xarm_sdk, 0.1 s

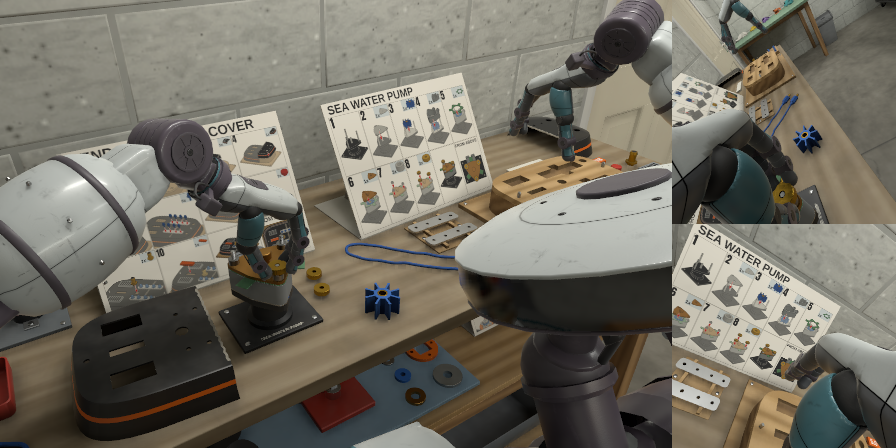R 700 -440 232, 0 0 -100, 100 0 0, 119, tips 21 -14 152, 30 130 154, 6 130 155. L 621 132 149, 1 -4 -100, -23 97 -4, 19, tips 22 -39 152, 35 -77 155, 10 -79 154. Camera -56 305 632, 80 -33 -51, -39 -92 -2
right.set_servo_cartesian([700.2, -440.1, 231.5, 180.0, 0.0, 90.0])
right.set_gripper_position(850)
right.move_thumb(21.3, -13.6, 151.9)
right.move_index(29.9, 129.6, 153.6)
right.move_middle(5.7, 130.2, 154.5)
left.set_servo_cartesian([621.0, 131.5, 149.1, -177.6, -0.2, -166.6])
left.set_gripper_position(135)
left.move_thumb(21.7, -38.5, 152.4)
left.move_index(34.7, -76.8, 154.5)
left.move_middle(9.6, -78.9, 154.0)

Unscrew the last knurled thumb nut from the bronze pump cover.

right.set_servo_cartesian([700.5, -439.8, 231.5, 180.0, 0.0, 90.0])
right.move_thumb(21.2, -13.5, 151.9)
left.set_servo_cartesian([622.2, 131.6, 149.1, -177.6, -0.1, -166.6])
left.set_gripper_position(36)
left.move_thumb(22.7, -43.5, 151.4)
left.move_index(33.7, -73.7, 153.5)
left.move_middle(9.6, -75.9, 153.1)
